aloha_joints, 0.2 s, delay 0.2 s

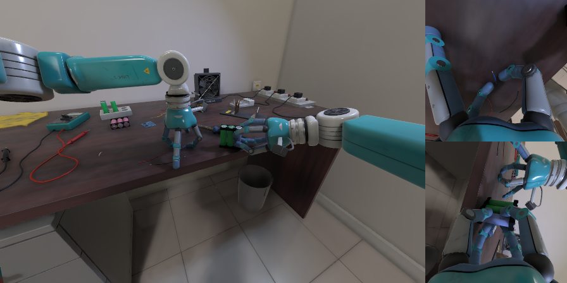R joints 60 -8 -25 30 97 -63 -45, 506 170 797, -13 94 -31, 68 31 66, 24, tips 0 -18 123, 19 0 123, 0 19 123, -19 0 123. L joints 40 57 -43 108 -114 94 -9, 425 313 759, 0 1 -100, 53 -85 -1, 17, tips 0 15 111, 96 0 109, 0 -15 111, -96 0 108. Torso joints 375. Camera 155 47 991, 74 45 -49, 52 -86 0
[0.693, 0.995, -0.747, 1.883, -1.988, 1.636, -0.160, 0.13, 0.000, 0.015, 0.111, 0.096, 0.000, 0.109, 0.000, -0.015, 0.111, -0.096, 0.000, 0.108, 1.050, -0.137, -0.432, 0.532, 1.686, -1.096, -0.789, 0.19, 0.000, -0.018, 0.123, 0.019, 0.000, 0.123, 0.000, 0.019, 0.123, -0.019, 0.000, 0.123, 0.375]

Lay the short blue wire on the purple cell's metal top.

[0.692, 0.995, -0.748, 1.881, -1.989, 1.635, -0.161, 0.04, 0.000, 0.009, 0.111, 0.095, 0.000, 0.109, 0.000, -0.008, 0.111, -0.097, 0.000, 0.108, 1.050, -0.138, -0.431, 0.531, 1.687, -1.096, -0.790, 0.07, 0.000, -0.013, 0.121, 0.013, 0.000, 0.121, 0.000, 0.011, 0.120, -0.012, 0.000, 0.120, 0.375]
